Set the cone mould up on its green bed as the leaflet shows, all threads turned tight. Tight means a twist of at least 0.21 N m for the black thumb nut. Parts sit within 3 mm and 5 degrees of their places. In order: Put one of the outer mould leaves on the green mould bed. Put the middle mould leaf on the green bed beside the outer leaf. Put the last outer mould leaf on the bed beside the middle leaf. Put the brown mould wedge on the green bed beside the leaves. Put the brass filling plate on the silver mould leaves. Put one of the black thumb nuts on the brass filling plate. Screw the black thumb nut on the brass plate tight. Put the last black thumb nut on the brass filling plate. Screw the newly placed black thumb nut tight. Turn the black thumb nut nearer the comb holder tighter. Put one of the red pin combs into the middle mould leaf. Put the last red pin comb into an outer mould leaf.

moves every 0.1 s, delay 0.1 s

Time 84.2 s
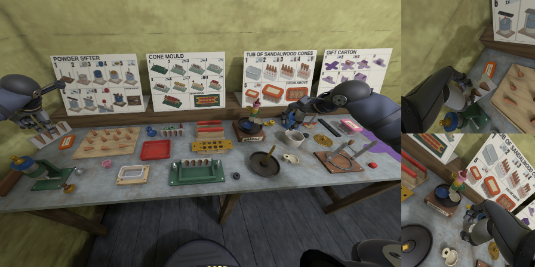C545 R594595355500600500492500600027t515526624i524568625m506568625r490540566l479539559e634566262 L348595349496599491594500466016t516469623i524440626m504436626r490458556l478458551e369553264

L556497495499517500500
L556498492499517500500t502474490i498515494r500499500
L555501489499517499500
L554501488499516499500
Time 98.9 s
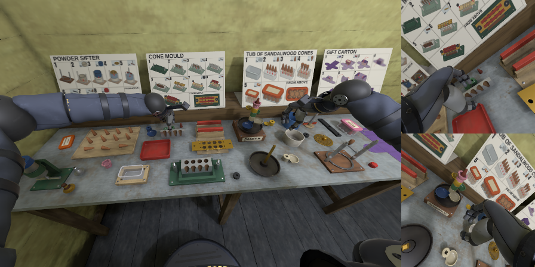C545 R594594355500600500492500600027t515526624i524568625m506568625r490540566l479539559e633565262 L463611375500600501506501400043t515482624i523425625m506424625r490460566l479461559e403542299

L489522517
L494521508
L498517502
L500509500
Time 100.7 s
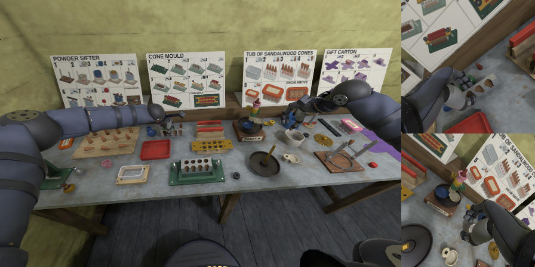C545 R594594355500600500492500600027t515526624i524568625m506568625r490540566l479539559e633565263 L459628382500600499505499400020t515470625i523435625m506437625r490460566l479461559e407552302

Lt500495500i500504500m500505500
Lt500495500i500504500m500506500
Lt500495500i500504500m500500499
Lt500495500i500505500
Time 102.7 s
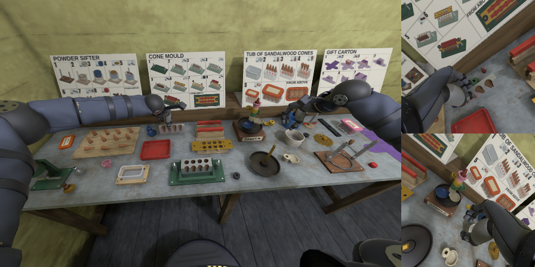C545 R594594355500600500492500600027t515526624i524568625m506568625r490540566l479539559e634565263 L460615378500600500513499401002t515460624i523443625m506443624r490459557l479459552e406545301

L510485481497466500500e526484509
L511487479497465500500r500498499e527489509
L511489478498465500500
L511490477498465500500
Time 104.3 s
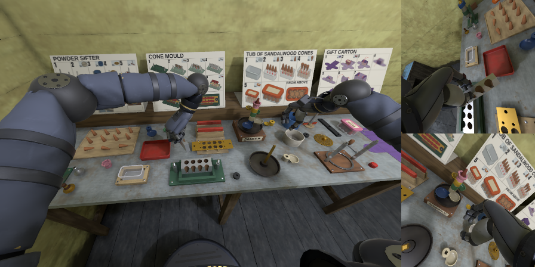C545 R594594355500600500492500600027t515526624i524568625m506568625r490540566l479539559e634565262 L480600341512599504583488555002t515460624i523443625m506443624r490457556l478459551e434536308

L517499478501465497500t502475489
L517499478501465497500
L516499477501465498500
L516499477501465498500
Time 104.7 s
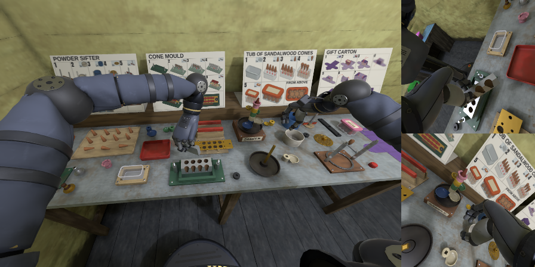C545 R594594355500600500492500600027t515526624i524568625m506568625r490540566l479539559e633565262 L487600332511599512545484588002t515460624i523443625m506443624r490457556l478459551e431537308

L518501477501467498500
L520507474501475498500
L522515472501484499500
L518526478500492499500
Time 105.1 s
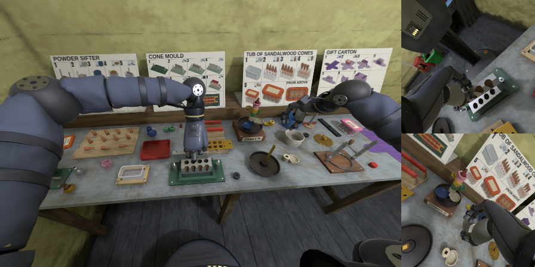C545 R594594355500600500492500600027t515526624i524568625m506568625r490540566l479539559e634565262 L495601322506598518501482598002t515460624i523443625m506443624r490457556l478459551e426537307

L511532487
L504530494
L501522498
L500512500
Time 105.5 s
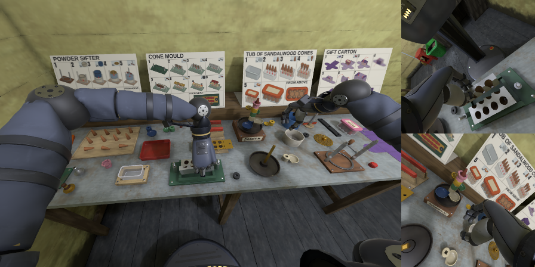C545 R594594355500600500492500600027t515526624i524568625m506568625r490540566l479539559e633565262 L500613315505598518494482598002t515460624i523443625m506443624r490457556l478459551e428542308

hold
L500500500
hold
hold
L500499500501499501500
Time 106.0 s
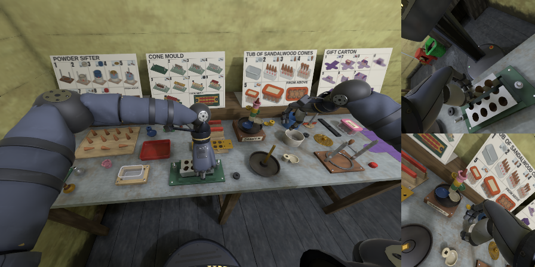C545 R594594355500600500492500600027t515526624i524568625m506568625r490540566l479539559e633565262 L500617315506598518494482598002t515460624i523443625m506443624r490457556l478459551e428544308

L500499500503500502500
L499500501503500503500
L499502501503500503500
L500504500
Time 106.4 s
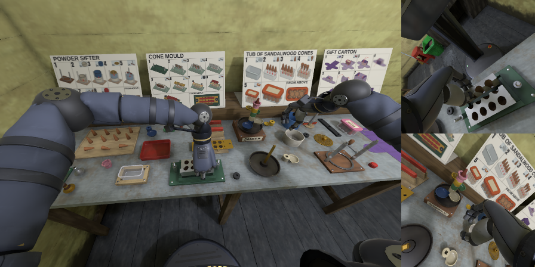C545 R594594355500600500492500600027t515526624i524568625m506568625r490540566l479539559e633565263 L500617316503598521494479598002t515460624i523443625m506443624r490457556l478459551e429543309

L500505499
L500505499
L499505499
L498505499
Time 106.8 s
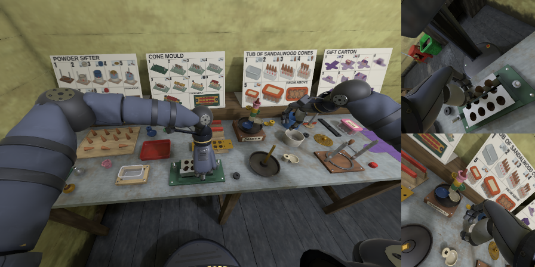C545 R594594355500600500492500600027t515526624i524568625m506568625r490540566l479539559e633565262 L500619316502597523495478597002t515460624i523443625m506443624r490457556l478459551e430543309

L498505499
L499504499
L500504499
L501504499500500502500
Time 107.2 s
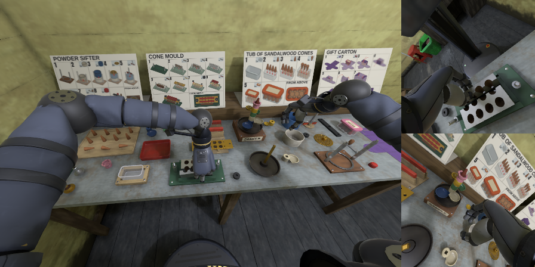C545 R594594355500600500492500600027t515526624i524568625m506568625r490540566l479539559e633565262 L499622316502597523495477597002t515460624i523443625m506443624r490457556l478459551e430545309

L502504500500500504500
L503505500500500505500
L503505500500500505500
L501503499500500504500
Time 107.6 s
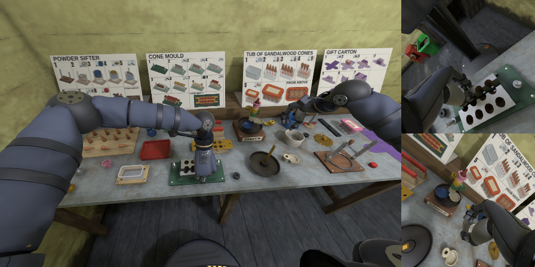C545 R594594355500600500492500600027t515526624i524568625m506568625r490540566l479539559e633565262 L500624316498597523496477597002t515460624i523443625m506443624r490457556l478459551e433545309

L500501500
L500500500500500500500
hold
hold
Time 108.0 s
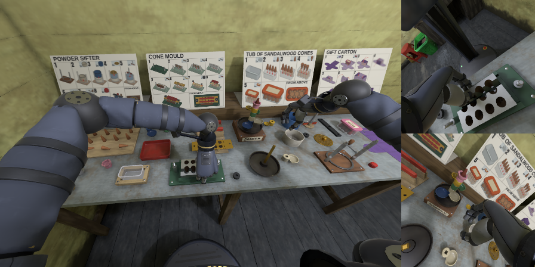C545 R594594356500600500492500600027t515526624i524568625m506568625r490540566l479539559e633565263 L500625316494597522497477597002t515460624i523443625m506443624r490457556l478459551e435546310

Lt501482493i499511496m500510496
Lt500494498i500504499m500503499
L499499499t500501500i500499500m500499500
L499499499t500502500i499497500m499497500
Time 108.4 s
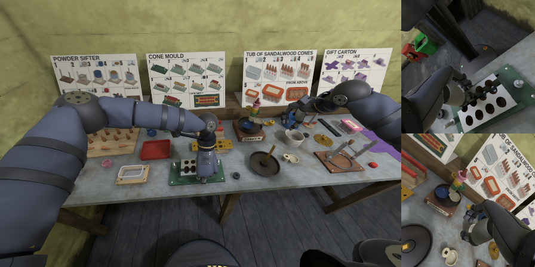C545 R594594356500600500492500600027t515526624i524568625m506568625r490540566l479539559e633565263 L500625316495597522497477597003t515461624i523443625m506443624r490457556l478459551e435546310

L500498499t500502500i500496500m500496500
L500497499t500503500i500496500m500496500
L500493499t500511500i500492500m500492501r500502504l500501502
L500490499i500494500m500494501r500501503l500502505
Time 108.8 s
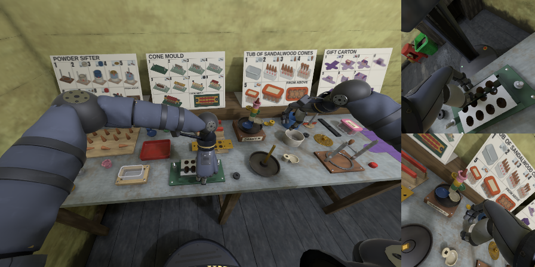C545 R594594355500600500492500600027t515526624i524568625m506568625r490540566l479539559e633565263 L500624315494597522497477597011t515465625i523438625m506439624r490457556l478459551e435545310

L500485499i501496500r500502507l500501504
L500482499r500500504
L500484499m500499500r500500504l501500502
L500489499r500500502
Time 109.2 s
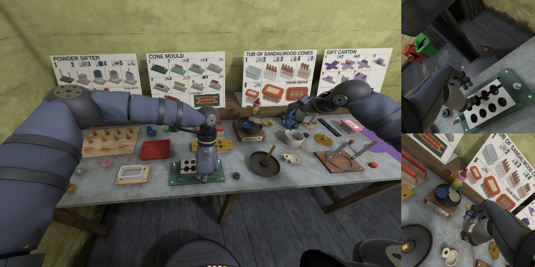C545 R594594355500600500492500600027t515526624i524568625m506568625r490540566l479539559e633565263 L500617315495597523497477597025t515474624i524433625m506433625r490459562l478460556e434542309

L499495500r500500502l500500502
Lr500500502l500500502
Lr500500502
L500500500r500501501
L499499500t500501500i500498500m500498500l500501501
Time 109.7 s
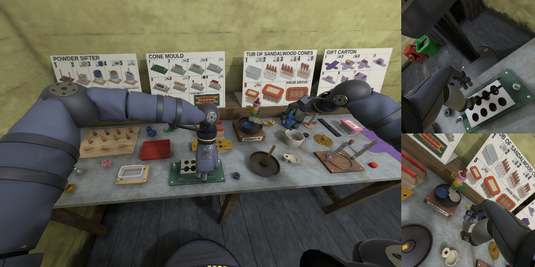C545 R594594355500600500492500600027t515526624i524568625m506568625r490540566l479539559e633565262 L500615315495597522497477597026t515474624i524433625m506433625r490459566l478460559e434540309

L496493498
L490486497
L480482495l501500500
L471483494
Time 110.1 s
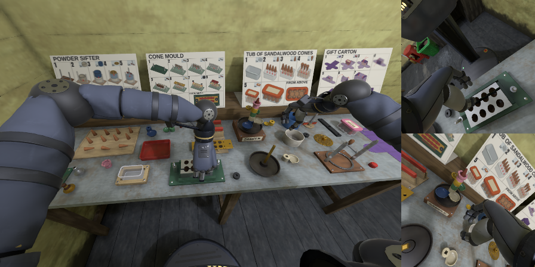C545 R594594355500600500492500600027t515526624i524568625m506568625r490540566l479539559e633565262 L497611314494597522497477597029t515475624i524431625m506431625r490460566l478461559e431539308

L460487493499504500500
L452492493498508500500
L448496493497512501500
L447499493496515501500e463498483
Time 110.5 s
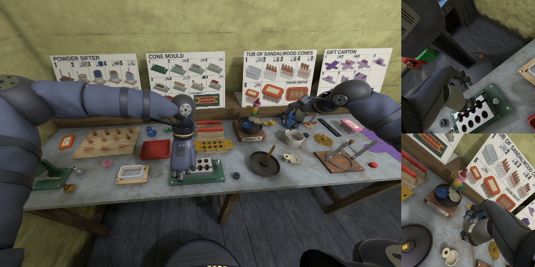C545 R594594355500600500492500600027t515526624i524568625m506568625r490540566l479539559e633565263 L479606311497598521504479598029t515475624i524431625m506431625r490460566l479461559e416535304

L447500493496516501500e466498482
L447500493496516501500
L447500493496516502500
L446501493496516502500
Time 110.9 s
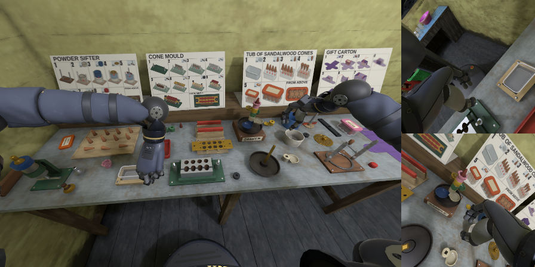C545 R594594356500600500492500600027t515526624i524568625m506568625r490540566l479539559e633565263 L457606308500599517527484595029t515475624i524431625m506431625r490460566l479461559e400535296

L447500494496516502500
L447500494496516503500
L447500493496516503500e473501472
L447500493497516503500e474501470
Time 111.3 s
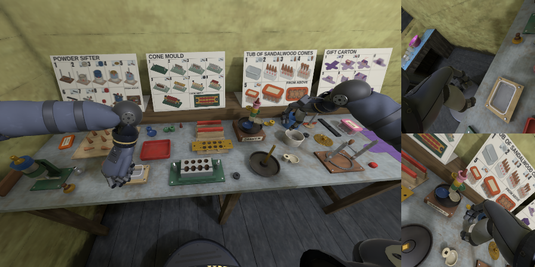C545 R594594355500600500492500600027t515526624i524568625m506568625r490540566l479539559e634565262 L434606305501599511549490587029t515475624i524431625m506431625r490460566l479461559e386536285

L447500493497516503500e475503468
L447500493497516504500e476505467
L447500494497516504500e477507465
L447500494497516504500e479509464
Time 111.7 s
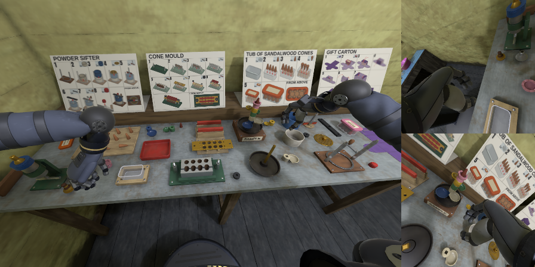C545 R594594355500600500492500600027t515526624i524568625m506568625r490540566l479539559e634565263 L412606302500600507568495573029t515475624i524431625m506431625r490460566l479461559e375538271

L446500493497516504500e480509460
L446500493498517504500
L447500493498517504500
L447500493498516505500
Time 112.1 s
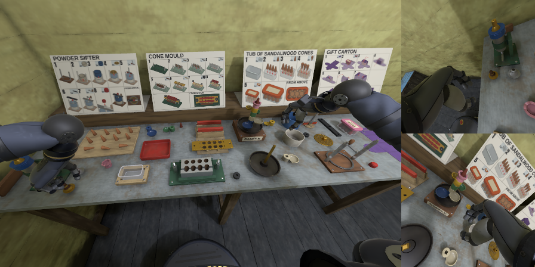C545 R594594355500600500492500600027t515526624i524568625m506568625r490540566l479539559e634565263 L389606300497600504584501555029t515475624i524431625m506431625r490460566l479461559e366542253

L447501493498516505500
L447501493499516505500
L447501494499516505500
L446502495499515505500
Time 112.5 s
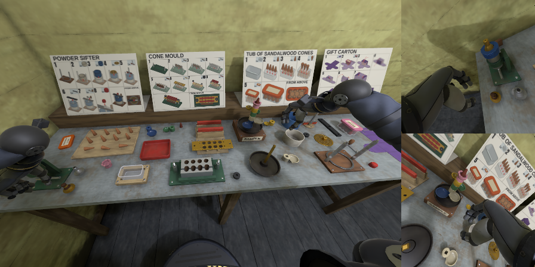C545 R594594355500600500492500600027t515526624i524568625m506568625r490540566l479539559e634565263 L367606297492600502594506534029t515475624i524431625m506431625r490460566l479461559e361550234

L446503497500512504500
L446505497500508503500
L446506498500504502500
L446507500
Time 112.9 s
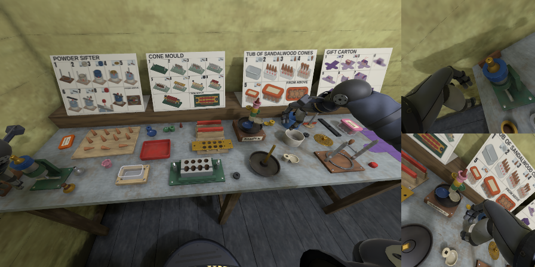C545 R594594356500600500492500600027t515526624i524568625m506568625r490540566l479539559e634565263 L344608295489599503598510519029t515475624i524431625m506431625r490460566l479461559e361558220

L446509504
L448511508
L453514515
L458516521
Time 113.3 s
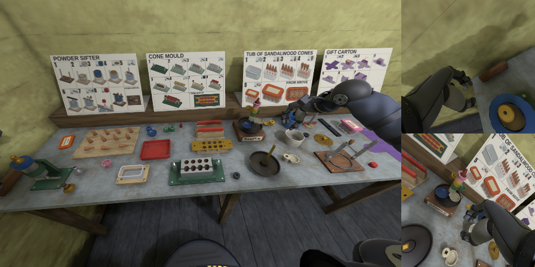C545 R594594356500600500492500600027t515526624i524568625m506568625r490540566l479539559e634565263 L322613298489599503598510519029t515475624i524431625m506431625r490460566l479461559e361558220

L467516524
L476515523
L483511519
L488508513
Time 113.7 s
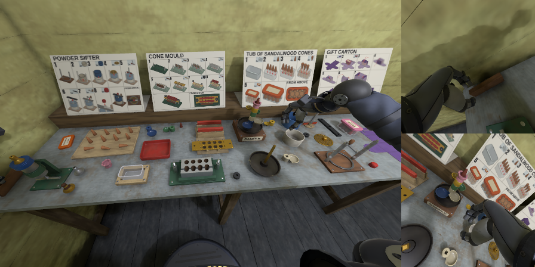C545 R594594355500600500492500600027t515526624i524568625m506568625r490540566l479539559e634565262 L309619307489599503598510518029t515475624i524431625m506431625r490460566l479461559e361554233

L494504507
L498501503
hold
hold
hold
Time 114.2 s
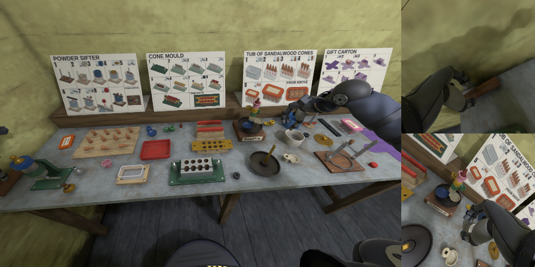C545 R594594355500600500492500600027t515526624i524568625m506568625r490540566l479539559e633565263 L307621309488599503598511518029t515475624i524431625m506431625r490460566l479461559e361553238

hold
L498506501500501500500
L496512502
L496515502499501500500
L497513502
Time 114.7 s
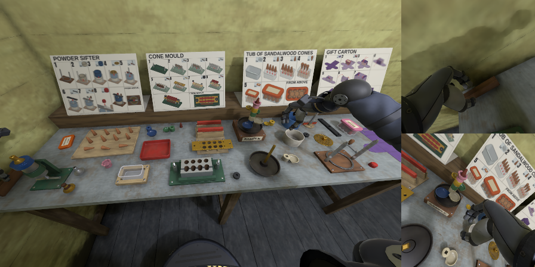C545 R594594356500600500492500600027t515526624i524568625m506568625r490540566l479539559e633565263 L306623310489599503598511518029t515475624i524431625m506431625r490460566l479461559e361553240

L498509501
L499506500
L500503500
hold
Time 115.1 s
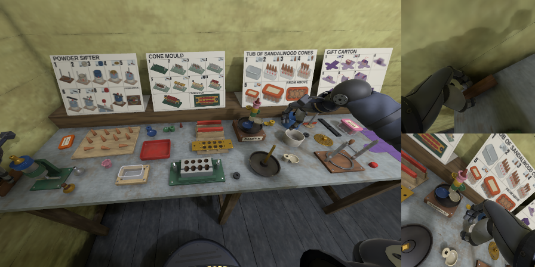C545 R594594355500600500492500600027t515526624i524568625m506568625r490540566l479539559e634565263 L305628310489599502598511517029t515475624i524431625m506431625r490460566l479461559e362554242

hold
Lt500495500i500504500m500504500
L499499500501499500500i500505500m500505500
L498499499t500495500i500505500m500505500
L498500499t500495500i500505500m500505500
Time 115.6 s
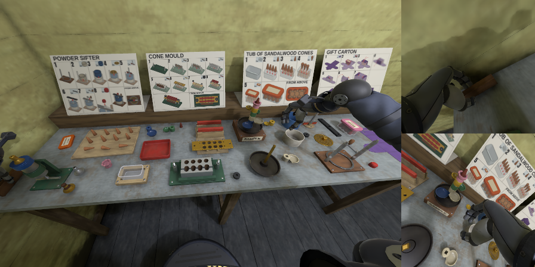C545 R594594355500600500492500600027t515526624i524568625m506568625r490540566l479539559e634565263 L305628311488599503598511517022t515471624i524434625m506434625r490460566l479461559e362554242

Lt500496500i500505500m500505500
Lt500496500i500505500m500505500
Lt501500500i500505500m500505500
Lt501495498i499502499m500502499
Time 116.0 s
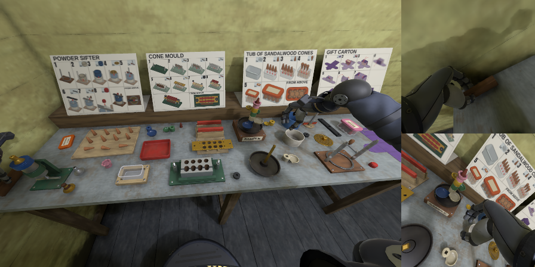C545 R594594355500600500492500600027t515526624i524568625m506568625r490540566l479539559e634565263 L305628310489599503598511518013t515467625i524439626m506439626r490460566l479461559e362554242

Lt502485495i499505498m500505497r500500498l500500498
Lt502476491i498508496m500508495r500500497
L500499500t502477491i498510496m500509495l501500497
L500493499i498511496m499510495r500500497
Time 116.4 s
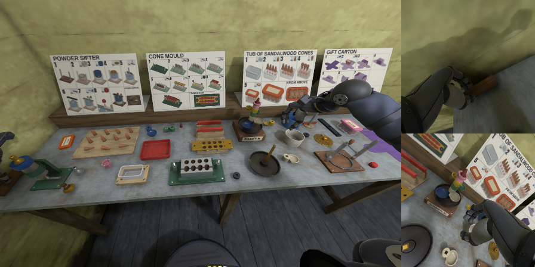C545 R594594355500600500492500600027t515526624i524568625m506568625r490540566l479539559e634565263 L305628310489599503598511518010t515465624i524440625m506440625r490460564l479461558e362554242

L501486496t502479492r500500497l501499498
L504481487l500500498
L507478478r500500497l500500498
L513480468
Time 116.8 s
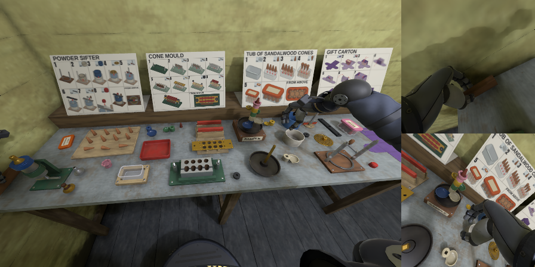C545 R594594355500600500492500600027t515526624i524568625m506568625r490540566l479539559e634565262 L305623308488599503598511518010t515465624i523440625m506440625r490460561l479460555e361554237

L520483462r500499497l500499498
L531487463
L540490469
L547492476m500510496r499499498l500499499
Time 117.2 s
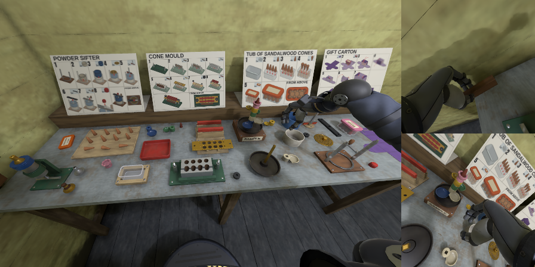C545 R594594356500600500492500600027t515526624i524568625m506568625r490540566l479539559e634565263 L314616294488599504598511518010t515465624i523440625m506440625r490459558l479460553e361559218

L550494482
L553495491
L554496499r500498499l500499499
L553497507
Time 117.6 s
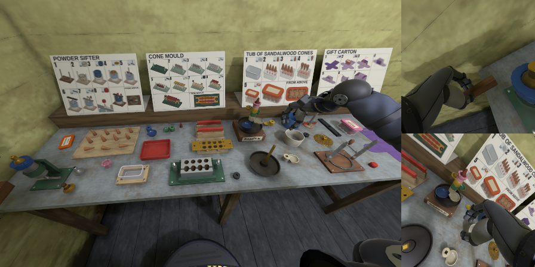C545 R594594356500600500492500600027t515526624i524568625m506568625r490540566l479539559e633565263 L335613286488599504598511518010t515465624i523440625m506440625r490458556l478459552e363561207

L552498514
L551498520
L550498523
L550499525
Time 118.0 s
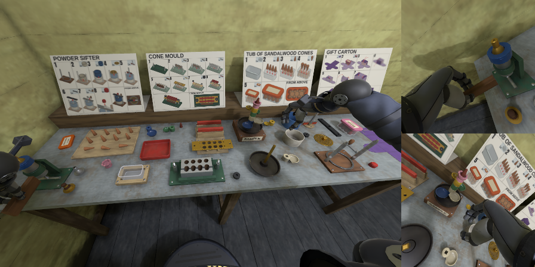C545 R594594356500600500492500600027t515526624i524568625m506568625r490540566l479539559e634565263 L357611290488599504598511518010t515465624i523440625m506440625r490457556l478458551e361558217

L549499525499502500500e501483554
L546498523499509500500e503483545
L542497521500515499500
L540498519500518499500
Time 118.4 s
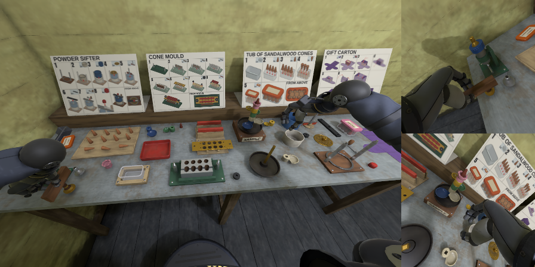C545 R594595355500600500492500600027t515526624i524568625m506568625r490540566l479539559e634565262 L377611300487599504598512512010t515465624i523440625m506440625r490457556l478458551e361552238

L539498519500519500500
L540498520500519500500
L540498520499519499500
L541498518499519499500t501480492e512490531
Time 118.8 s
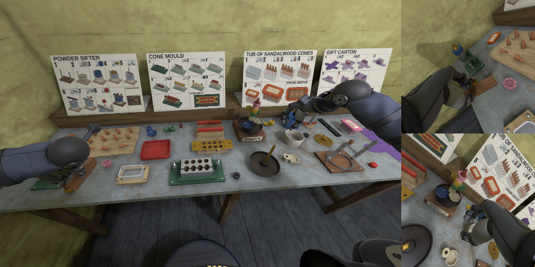C545 R594594356500600500492500600027t515526624i524568625m506568625r490540566l479539559e634565263 L394610309489599507598512485010t515465624i523440625m506440625r490457556l478458551e365548252

L541497516500519500500e514489531
L542496514501519500500
L542496512500519500500
L543495509500519499500
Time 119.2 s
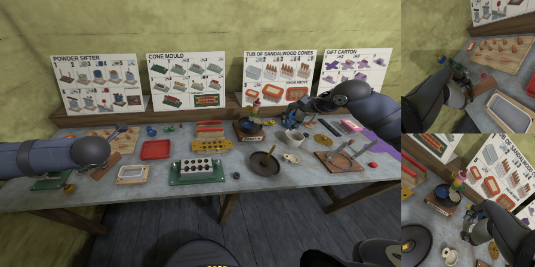C545 R594594355500600500492500600027t515526624i524568625m506568625r490540566l479539559e634565263 L412608316491599509590512459010t514465624i523440625m506440625r490457556l478458551e370544266

L543494507500518499500
L543494505500518500500
L544493503500519500500
L544493502500519500500e521490523
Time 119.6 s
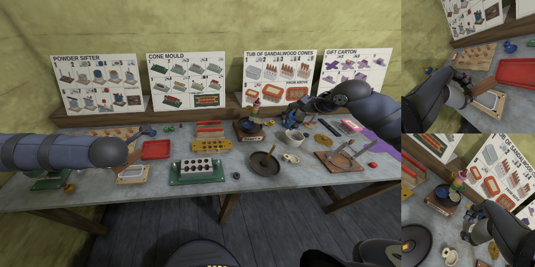C545 R594594355500600500492500600027t515526624i524568625m506568625r490540566l479539559e634565263 L431606319494599511576512436010t514465624i523440625m506440625r490457556l478458551e378541277

L544493502500519499500e521489521
L544494501500519499500
L544495500500519500500
L543497499500519500500
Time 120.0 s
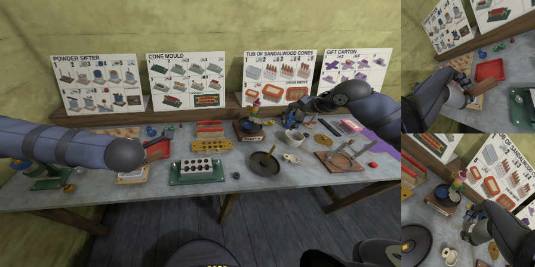C545 R594594356500600500492500600027t515526624i524568625m506568625r490540566l479539559e633565263 L450604320497599512555512417010t514465624i523440625m506440625r490457556l478458551e388538287

L543499497500519499500
L544502495500518499500
L543505492500518500500
L541506491500518500500
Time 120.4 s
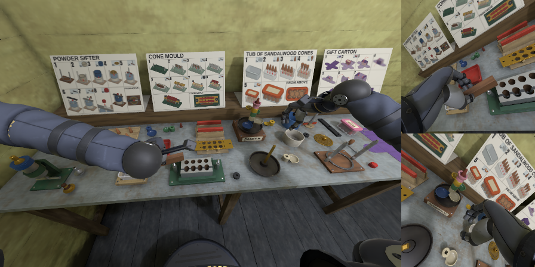C545 R594594355500600500492500600027t515526624i524568625m506568625r490540566l479539559e634565263 L469603318500599512530511405010t514465624i523440625m506440625r490457556l478458551e399537295

L539508490500517499500
L536510491500511499500
L530512492
L522512495
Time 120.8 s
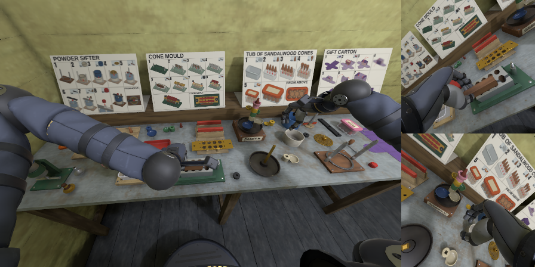C545 R594594356500600500492500600027t515526624i524568625m506568625r490540566l479539559e634565263 L486607314503599512507511401010t514465624i523440625m506440625r490457556l478458551e411539303

L513511497
L505507499
L501503500
hold
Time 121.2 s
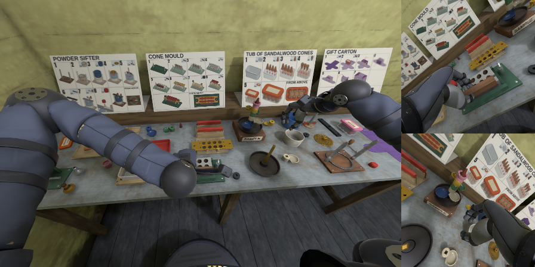C545 R594594355500600500492500600027t515526624i524568625m506568625r490540566l479539559e633565263 L493611313503599512507511401010t514465624i523440625m506440625r490457556l478458551e420542306

hold
hold
L500504500502499499500
L501508500503499499500
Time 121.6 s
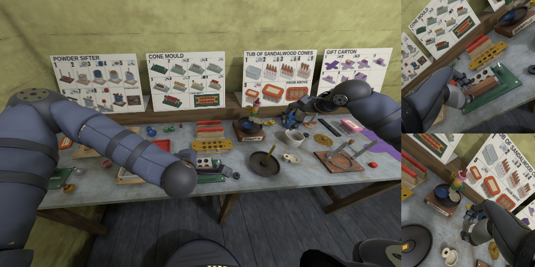C545 R594594355500600500492500600027t515526624i524568625m506568625r490540566l479539559e633565263 L493611313503599512507511401010t514465624i523440625m506440625r490457556l478458551e420542306

L501512499502499499500
L500513500
L500511501
L500508501
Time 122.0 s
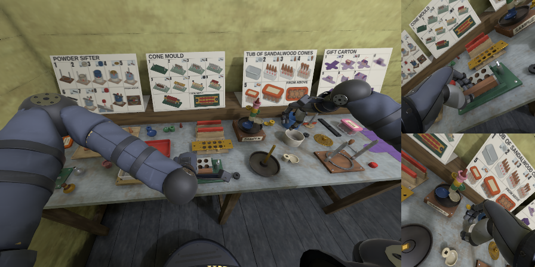C545 R594594355500600500492500600027t515526624i524568625m506568625r490540566l479539559e633565263 L493616313504599515509514401010t514465624i523440625m506440625r490457556l478458551e422546307

L499505502
L499502504
L500500505
L500500505
